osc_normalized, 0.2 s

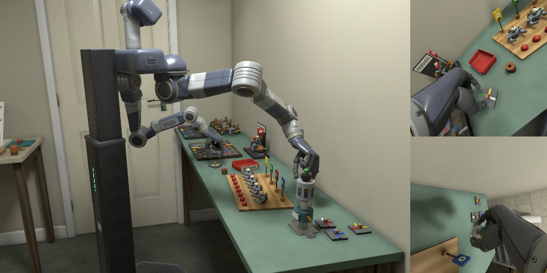R 403 -558 117, -41 -9 -91, 27 -96 -3, 20, tips 15 22 124, 15 71 125, 6 43 74, -10 40 66, -22 39 60. L 416 -13 57, 0 0 -100, -83 55 0, 19, tips 15 -23 125, 15 -71 126, 6 -43 74, -10 -40 66, -22 -39 59. Base. Camera -519 -1276 566, 55 79 -25, 82 -58 -2

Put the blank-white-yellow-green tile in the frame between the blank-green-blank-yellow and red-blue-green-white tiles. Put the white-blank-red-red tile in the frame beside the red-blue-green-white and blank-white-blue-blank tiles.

[-0.080, -0.329, -0.140, -0.023, 0.020, -0.013, 0.58, 0.000, 0.000, 0.000, 0.000, 0.000, 0.000, 0.000, 0.000, 0.000, 0.000, 0.000, 0.000, 0.000, 0.000, 0.000, 0.000, 0.000, 0.000, 0.000, 0.000, 0.000, 0.60, 0.000, 0.000, 0.000, 0.000, 0.000, 0.000, 0.000, 0.000, 0.000, 0.000, 0.000, 0.000, 0.000, 0.000, 0.000, 0.000, 0.000, 0.000]
